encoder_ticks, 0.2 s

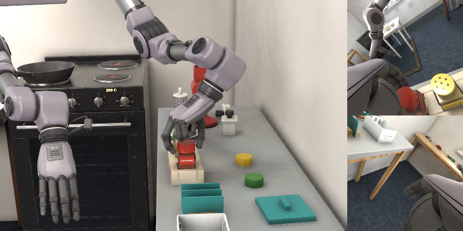R joints 33 -19 45 152 44 -161, 621 41 861, 0 0 -100, 100 0 0, 96, tips 15 -12 123, 26 105 124, 5 106 125, -16 106 122, -40 102 103. L joints 35 19 60 53 -100 -93, 538 340 929, -1 0 -100, -2 100 0, 56, tips 16 -11 124, 24 -81 125, 5 -82 125, -12 -42 61, -27 -39 55. Torso joints 663. Base. Camera 1597 6 1352, -92 26 -30, 28 96 -2
2427,1832,2559,3781,2554,219,96,15,-12,123,26,105,124,5,106,125,-16,106,122,-40,102,103,2449,2265,2726,2648,906,993,56,16,-11,124,24,-81,125,5,-82,125,-12,-42,61,-27,-39,55,663,0,0,2048

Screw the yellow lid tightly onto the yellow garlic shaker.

2427,1832,2558,3781,2553,219,96,15,-12,123,26,105,124,5,106,125,-16,106,122,-40,102,103,2443,2275,2777,2665,879,1029,55,15,-12,125,24,-81,125,5,-81,125,-12,-41,65,-28,-39,58,663,0,0,2048
